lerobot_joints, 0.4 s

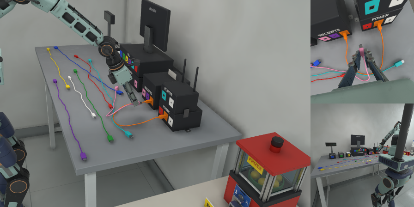R joints 58 53 34 88 -27 24 -18, 611 -323 935, 44 -1 -90, 0 -100 2, 15. Torso joints 419. Base. Camera 154 -1439 1547, 40 79 -46, 91 -41 8
{"j1.pos": 57.8, "j2.pos": 52.8, "j3.pos": 34.4, "j4.pos": 88.5, "j5.pos": -26.7, "j6.pos": 24.3, "j7.pos": -18.2, "grip.pos": 11, "t1.pos": 419.1, "forward.pos": 0.0, "left.pos": 0.0, "turn_left.pos": 0.0}

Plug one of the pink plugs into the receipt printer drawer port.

{"j1.pos": 45.0, "j2.pos": 45.7, "j3.pos": 27.2, "j4.pos": 98.6, "j5.pos": -25.8, "j6.pos": 16.6, "j7.pos": -6.2, "grip.pos": 0, "t1.pos": 419.1, "forward.pos": 0.0, "left.pos": 0.0, "turn_left.pos": 0.0}
